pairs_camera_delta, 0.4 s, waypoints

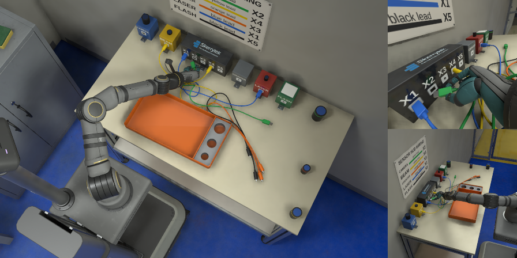R -2 -269 1774, 11 -56 82, 98 19 0, 2, tips 7 29 103, 18 49 106, 5 38 53. Base. Camera 1619, -3 -34 -94

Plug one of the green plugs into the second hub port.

position x=-14 y=-6 z=+2 rotation rx=+1.0 ry=+9.4 rz=+17.9 grip=-2 thumb thumb_x=+7 thumb_y=+19 thumb_z=-7 index index_x=-2 index_y=-19 index_z=-9 middle middle_x=+0 middle_y=+0 middle_z=+0 | base forward=+0 left=+0 turn_left=+0.0
